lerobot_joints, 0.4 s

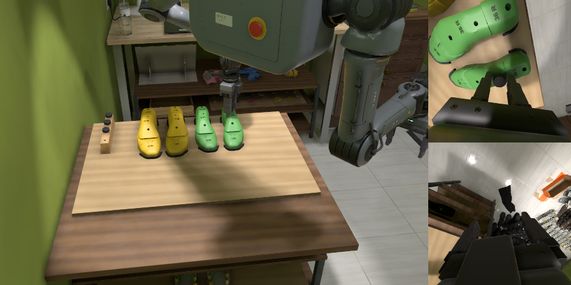R joints -1 0 4 101 1 -100 -5, 425 -277 162, 0 0 -100, 0 -100 0, 94. L joints 21 63 -59 101 -59 -31 39, 318 368 107, 1 0 -100, 95 31 1, 35. Torso joints 638. Base. Camera -768 -568 892, 61 57 -55, 68 -73 -1
{"right_j1.pos": -1.1, "right_j2.pos": 0.1, "right_j3.pos": 4.2, "right_j4.pos": 100.8, "right_j5.pos": 1.1, "right_j6.pos": -99.6, "right_j7.pos": -5.2, "right_grip.pos": 100, "left_j1.pos": 21.5, "left_j2.pos": 63.2, "left_j3.pos": -59.1, "left_j4.pos": 101.0, "left_j5.pos": -59.2, "left_j6.pos": -30.9, "left_j7.pos": 38.7, "left_grip.pos": 38, "t1.pos": 638.1, "forward.pos": 0.0, "left.pos": 0.0, "turn_left.pos": 0.0}

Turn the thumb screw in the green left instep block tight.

{"right_j1.pos": -1.1, "right_j2.pos": 0.1, "right_j3.pos": 4.1, "right_j4.pos": 100.7, "right_j5.pos": 1.1, "right_j6.pos": -99.6, "right_j7.pos": -5.2, "right_grip.pos": 100, "left_j1.pos": 17.0, "left_j2.pos": 61.9, "left_j3.pos": -52.7, "left_j4.pos": 100.6, "left_j5.pos": -61.2, "left_j6.pos": -32.1, "left_j7.pos": 90.8, "left_grip.pos": 38, "t1.pos": 638.2, "forward.pos": 0.0, "left.pos": -0.1, "turn_left.pos": 0.0}
